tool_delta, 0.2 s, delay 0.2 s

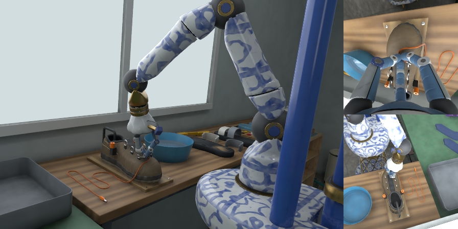R -59 332 927, 17 96 21, -96 21 -18, 1, tips 0 -7 146, 9 3 146, -8 4 146. Base. Camera 431, 2 20 98, 100 -9 0

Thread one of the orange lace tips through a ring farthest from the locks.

R500502499503497494499t500503498i493497496m508497496 B500500500
